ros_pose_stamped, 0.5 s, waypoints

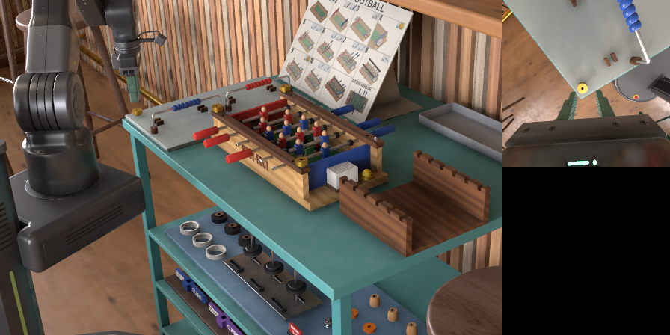R 485 239 76, 0 -1 -100, -74 -67 1, 36. Base. Camera -849 -1341 897, 66 59 -46, 64 -77 -7
pose: {position: {x: 0.4847, y: 0.2389, z: 0.0759}, orientation: {x: 0.914, y: -0.405, z: 0.000, w: 0.006}}
gripper: {position: 0.0363}
base: {forward: 0.0000, left: 0.0000, turn_left: 0.000}

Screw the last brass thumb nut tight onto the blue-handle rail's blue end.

pose: {position: {x: 0.4875, y: 0.2474, z: 0.0479}, orientation: {x: 0.920, y: -0.392, z: -0.001, w: 0.002}}
base: {forward: 0.0000, left: -0.0001, turn_left: 0.000}
